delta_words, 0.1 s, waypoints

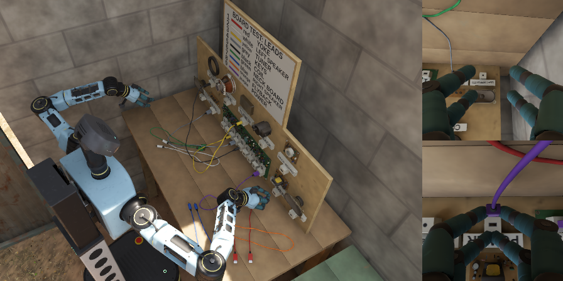R 226 1254 789, 74 56 39, -47 0 88, 10, tips 19 -12 129, 19 14 131, -19 3 130, -19 -6 130. L -323 1159 1308, 60 69 39, -54 0 84, 40, tips 19 28 131, 19 -28 131, -19 -28 131, -19 28 131. Base. Camera 1318, 0 75 66, 100 0 0

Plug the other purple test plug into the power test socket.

R right 2 up 4 away 2 close 10t500523488i500460471m500465470r500535471 L left 1 away 1 tipright 1 open 1t500500500i500500500m500501500r500500500 B500500500
